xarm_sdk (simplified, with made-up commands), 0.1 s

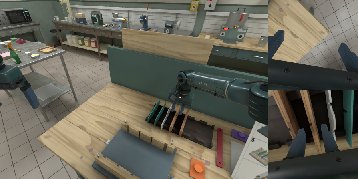R 615 -230 91, -1 1 -100, 50 86 0, 32. L 422 371 316, 1 0 -100, 0 100 0, 110. Base. Head 0 36. Camera 117 0 593, 81 0 -59, 0 -100 0
right.set_servo_cartesian([615.0, -230.0, 91.0, 179.8, -0.6, 149.8])
right.set_gripper_position(246)
left.set_servo_cartesian([421.5, 370.8, 315.6, -179.9, 0.4, -179.9])
left.set_gripper_position(850)
base.move(0.0, 0.0, 0.0)
head.move(-0.1, 36.0)

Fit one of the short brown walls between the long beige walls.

right.set_servo_cartesian([615.5, -230.0, 89.1, 179.8, -0.4, 149.7])
left.set_servo_cartesian([421.4, 370.8, 315.7, -179.9, 0.4, -179.9])
base.move(-0.1, 0.3, 0.0)
